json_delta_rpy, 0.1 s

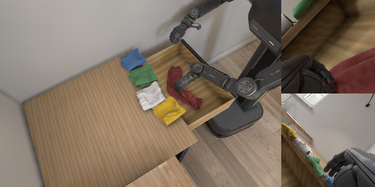R 410 -316 887, 59 26 -76, 65 40 64, 34, tips 12 16 105, 18 62 105, 3 62 105, -10 63 102, -23 64 92. L 486 -104 704, 10 0 -99, -99 6 -10, 0, tips 14 -38 102, 18 -50 105, 4 -48 105, -11 -45 102, -23 -46 92. Base. Camera 873 429 1802, -11 -48 -87, -92 38 -9

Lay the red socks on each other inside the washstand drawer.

{}
